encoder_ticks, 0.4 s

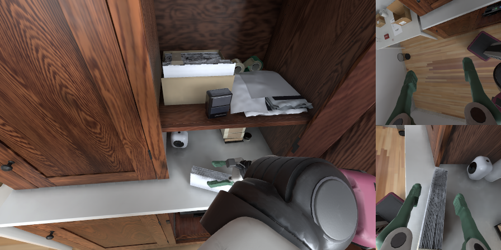R joints -56 49 109 -47 18 -105, 225 -362 115, 73 30 -61, 40 -92 2, 73. L joints 49 130 112 -47 97 -12, 250 287 572, 44 1 -90, -62 -73 -30, 100. Torso joints 945. Camera 103 -62 682, 46 -54 -70, -76 -65 0
1416,2606,3294,1516,2255,849,73,2610,3526,3325,1515,3153,1908,100,945

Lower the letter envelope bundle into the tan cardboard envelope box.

1442,2584,3265,1465,2278,885,60,2612,3524,3325,1515,3154,1909,100,945
